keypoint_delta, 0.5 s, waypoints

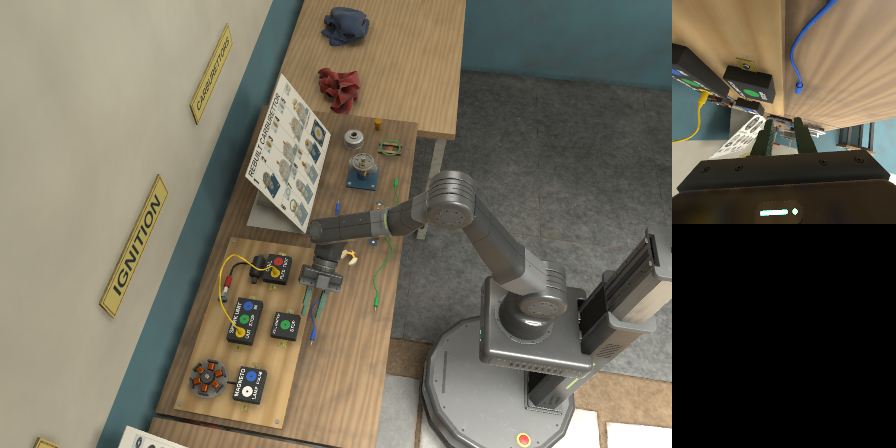R -101 1335 577, -29 56 -78, 94 31 -12, 28. Base. Camera 1420, -2 84 54, 100 3 0

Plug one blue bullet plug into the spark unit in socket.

R490530492528518496532488489 B500500500
